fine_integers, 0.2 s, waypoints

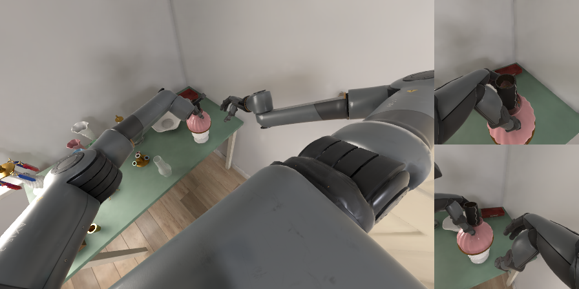R 495 -378 259, 26 41 -88, 88 -48 4, 55, tips 17 11 124, 27 82 125, 6 83 125, -13 40 67. L 617 -285 233, 3 -50 -87, -100 -5 -1, 76, tips 17 0 124, 28 -93 125, 6 -93 125, -13 -40 67. Base. Camera 106 -42 772, 44 -32 -84, -59 -80 0
49507,-37798,25925,-24421,-14598,-6576,5467,1705,1125,12391,2679,8235,12473,560,8250,12466,-1306,3975,6691,61725,-28533,23277,19773,-18884,5362,7587,1688,-40,12361,2776,-9257,12452,560,-9296,12459,-1312,-4039,6653,0,0,0

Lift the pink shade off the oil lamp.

49490,-37807,25939,-24418,-14722,-6458,5459,1709,1133,12385,2719,8260,12475,560,8272,12469,-1314,3965,6690,61716,-28615,23328,19766,-18887,5383,6956,1688,-440,12361,2726,-8758,12452,560,-8896,12459,-1304,-4020,6566,0,0,1
